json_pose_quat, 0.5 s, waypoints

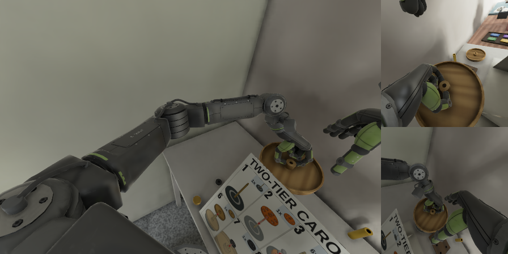R 420 -141 382, 1 21 -98, 100 0 1, 96, tips 15 -12 123, 21 106 124, 4 106 125, -13 107 122, -28 104 102. L 485 -124 202, -35 -12 -93, -34 94 0, 13, tips 17 -27 107, 18 -65 108, 7 -45 62, -10 -43 56, -22 -42 51. Base. Camera 96 37 642, 63 34 -70, 48 -88 0
{"right": {"position": [0.420, -0.141, 0.382], "rotation": [0.070, -0.703, -0.704, -0.077], "gripper": 0.096, "thumb": [0.015, -0.012, 0.123], "index": [0.021, 0.106, 0.124], "middle": [0.004, 0.106, 0.125], "ring": [-0.013, 0.107, 0.122], "little": [-0.028, 0.104, 0.102]}, "left": {"position": [0.485, -0.124, 0.202], "rotation": [0.185, 0.170, -0.967, 0.032], "gripper": 0.013, "thumb": [0.017, -0.027, 0.107], "index": [0.018, -0.065, 0.108], "middle": [0.007, -0.045, 0.062], "ring": [-0.010, -0.043, 0.056], "little": [-0.022, -0.042, 0.051]}, "base": [0.000, 0.000, 0.000]}

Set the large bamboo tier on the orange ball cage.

{"right": {"rotation": [0.069, -0.703, -0.704, -0.076]}, "left": {"position": [0.486, -0.124, 0.187], "rotation": [0.187, 0.171, -0.967, 0.027], "gripper": 0.000, "thumb": [0.020, -0.041, 0.101], "index": [0.020, -0.050, 0.101], "middle": [0.006, -0.045, 0.062], "ring": [-0.010, -0.044, 0.055]}}
